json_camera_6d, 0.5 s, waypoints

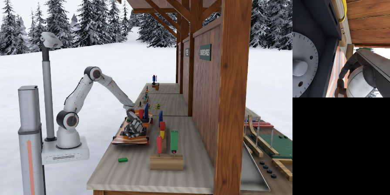R -117 284 1902, -40 76 -51, 85 9 -52, 0, tips 25 52 155, 27 76 158, 9 63 97, -14 58 87, -31 57 79. Base. Camera 677, 0 -99 -17
{"arm": {"position": [-0.117, 0.284, 1.902], "rotation": [0.354, 0.640, 0.682, 0.847, 0.090, -0.525], "gripper": 0.000, "thumb": [0.025, 0.052, 0.155], "index": [0.027, 0.076, 0.158], "middle": [0.009, 0.063, 0.097], "ring": [-0.014, 0.058, 0.087], "little": [-0.031, 0.057, 0.079]}, "base": [0.000, 0.000, 0.000]}

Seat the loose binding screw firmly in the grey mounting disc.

{"arm": {"position": [-0.116, 0.265, 1.900], "rotation": [0.354, 0.640, 0.682, 0.847, 0.090, -0.524], "gripper": 0.000, "thumb": [0.025, 0.055, 0.154], "index": [0.027, 0.073, 0.156], "middle": [0.009, 0.063, 0.097], "ring": [-0.015, 0.058, 0.087], "little": [-0.030, 0.057, 0.079]}, "base": [0.000, 0.000, 0.000]}
